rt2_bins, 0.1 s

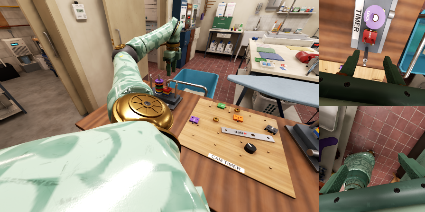R 444 -281 175, 0 0 -100, 0 -100 0, 110. L 241 731 205, 1 1 -100, 62 79 1, 52. Base. Head 83 38. Camera 95 85 477, 9 78 -62, 99 -12 0

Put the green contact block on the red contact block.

0 128 128 128 128 128 128 0 148 126 128 131 123 128 133 128 128 128 128 128
